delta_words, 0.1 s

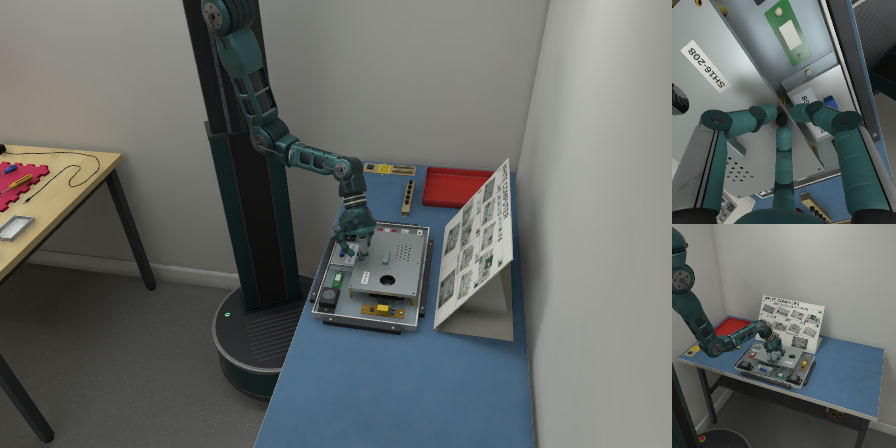R 15 973 1112, -1 100 1, -29 -1 96, 18, tips 0 -17 151, 15 9 151, -16 9 151. Base. Camera 1043, -3 62 79, 100 5 0

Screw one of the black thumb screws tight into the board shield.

R right 3 near 1 ccw 19 close 3t500501501i498499501m502499501 B500500500
